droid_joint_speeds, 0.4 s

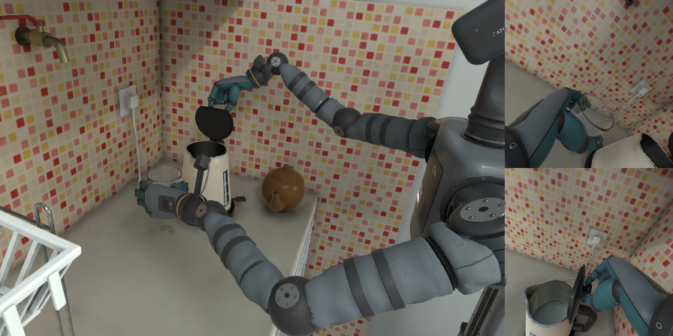R joints 73 36 -19 52 57 -73 2, 650 -316 295, 22 36 -91, 98 -7 21, 5, tips 14 33 124, 15 61 125, 7 45 63, -10 43 56, -22 42 51. L joints 56 17 -61 69 11 -20 125, 663 -43 193, 39 -88 -27, -91 -41 0, 64, tips 17 -7 124, 20 -86 125, 4 -86 125, -13 -88 121, -27 -86 109. Torso joints 784. Camera 262 645 635, 24 -87 -44, -95 -30 8

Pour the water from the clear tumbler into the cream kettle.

[0.00, 0.00, 0.00, -0.01, 0.00, 0.01, -0.01, 1.00, 0.000, 0.000, 0.000, 0.000, 0.000, 0.000, 0.000, 0.000, 0.000, 0.000, 0.000, 0.000, 0.000, 0.000, 0.000, -0.70, 0.51, 0.36, 0.59, -0.47, 0.08, 0.22, 0.49, 0.000, 0.000, 0.000, 0.000, 0.000, 0.000, 0.000, 0.000, 0.000, 0.000, 0.000, 0.000, 0.000, 0.000, 0.000, 0.002]
